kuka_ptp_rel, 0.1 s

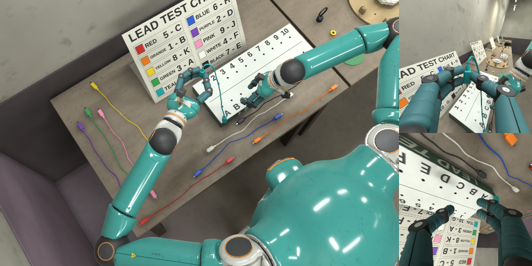R joints 90 73 -80 129 68 -57 -41, 451 -136 130, 34 28 -90, -57 82 4, 41, tips 0 -29 146, 12 28 147, -12 28 147. L joints 66 65 -41 122 66 -21 107, 518 21 342, 49 -86 -14, -87 -50 0, 9, tips 0 16 145, 12 -10 146, -12 -9 146. Torso joints 455. Base. Camera 99 318 1351, 26 -18 -95, -59 -81 0

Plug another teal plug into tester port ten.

R: PTP_REL {A1 0.17, A2 -1.35, A3 -0.07, A4 0.24, A5 0.63, A6 -1.16, A7 1.19}
R: GRIP(40.3)
L: PTP_REL {A1 0.04, A2 0.03, A3 -0.03, A4 -0.04, A5 0.09, A6 0.04, A7 -0.07}
L: GRIP(0.0)
